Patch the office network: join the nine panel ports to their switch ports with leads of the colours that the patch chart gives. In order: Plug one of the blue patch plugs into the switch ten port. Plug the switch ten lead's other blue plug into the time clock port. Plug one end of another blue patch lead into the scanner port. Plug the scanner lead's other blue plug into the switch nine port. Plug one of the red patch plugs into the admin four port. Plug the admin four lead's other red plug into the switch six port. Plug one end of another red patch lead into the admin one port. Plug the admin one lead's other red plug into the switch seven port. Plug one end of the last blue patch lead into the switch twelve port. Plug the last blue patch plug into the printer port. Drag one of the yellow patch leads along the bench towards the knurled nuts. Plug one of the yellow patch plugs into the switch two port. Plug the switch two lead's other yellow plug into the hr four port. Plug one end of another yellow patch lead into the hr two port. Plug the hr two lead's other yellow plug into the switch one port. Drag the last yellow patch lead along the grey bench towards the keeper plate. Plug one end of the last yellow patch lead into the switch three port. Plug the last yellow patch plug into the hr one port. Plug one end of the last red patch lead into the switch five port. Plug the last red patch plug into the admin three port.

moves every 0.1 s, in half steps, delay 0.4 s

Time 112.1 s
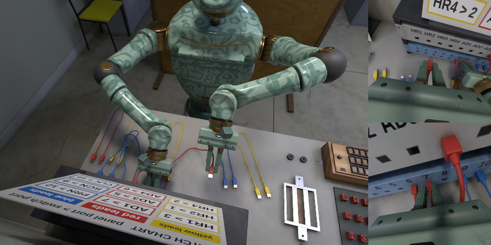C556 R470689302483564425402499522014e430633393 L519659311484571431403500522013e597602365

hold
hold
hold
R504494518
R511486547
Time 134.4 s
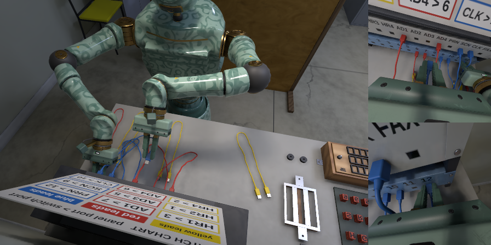C556 R421689312483565426402500522014e387632407 L470659323484571431403500523013e551615367

hold
R502498502500500500513
hold
hold
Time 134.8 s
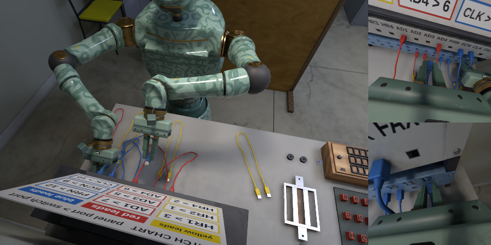C556 R421690312483564425402500522014e386632407 L470659322484571431403500523013e552615367

hold
R502494518
R509486547
R515466564e475470526
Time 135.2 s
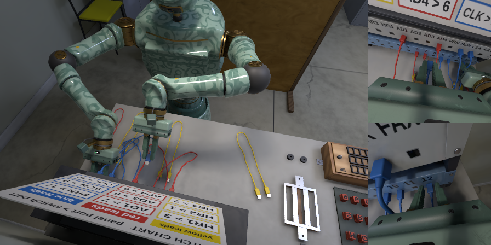C556 R421689312483564425402500522027e386632407 L470659322484571431403500523013e551615367

R515440566e478454530
R512418553
R507404537
R491406533 L485500499498500500500
